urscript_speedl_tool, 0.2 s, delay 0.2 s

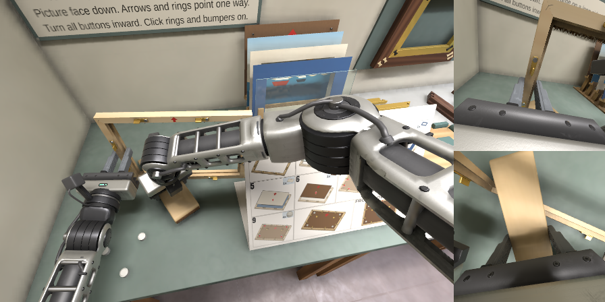R -155 494 285, -16 96 23, 79 -2 61, 71. L -270 409 336, -2 -1 100, 100 0 2, 21. Base. Head 5 50. Camera 532, 0 77 64, 100 0 0

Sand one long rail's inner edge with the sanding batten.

speedl(in_tool([-0.067, 0.000, -0.022, 0.00, 0.00, 0.00]), a=5) # right
rq_move(113) # right
speedl(in_tool([0.000, 0.000, 0.000, 0.00, 0.00, 0.00]), a=5) # left
rq_move(255) # left
set_base([0.000, 0.000, 0.00])
set_head([0.00, 0.00])
